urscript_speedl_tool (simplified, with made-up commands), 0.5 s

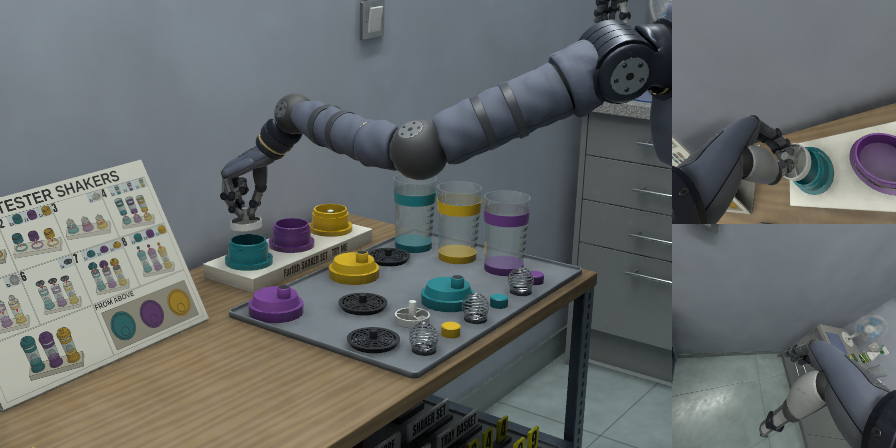R 568 289 2205, 0 100 0, -22 0 98, 96, tips 15 -12 123, 21 106 124, 4 106 125, -13 107 122, -28 104 102. L -170 603 1914, 0 100 0, 95 0 -30, 3, tips 15 -39 124, 24 -57 126, 6 -56 125, -10 -43 56, -22 -42 51. Base. Camera 738, 0 31 95, 100 0 0

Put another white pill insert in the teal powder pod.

right: speedl(in_tool([0.000, 0.000, 0.000, 0.00, 0.00, 0.00]), a=5)
right: rq_move(0)
right: set_thumb([0.000, 0.000, 0.000])
right: set_index([0.000, 0.000, 0.000])
right: set_middle([0.000, 0.000, 0.000])
right: set_ring([0.000, 0.000, 0.000])
right: set_little([0.000, 0.000, 0.000])
left: speedl(in_tool([0.002, 0.010, 0.058, 0.00, 0.00, 0.00]), a=5)
left: rq_move(255)
left: set_thumb([0.000, 0.000, 0.000])
left: set_index([-0.002, 0.004, -0.002])
left: set_middle([0.000, 0.000, 0.000])
left: set_ring([0.000, 0.000, 0.000])
left: set_little([0.000, 0.000, 0.000])
set_base([0.000, 0.000, 0.000])
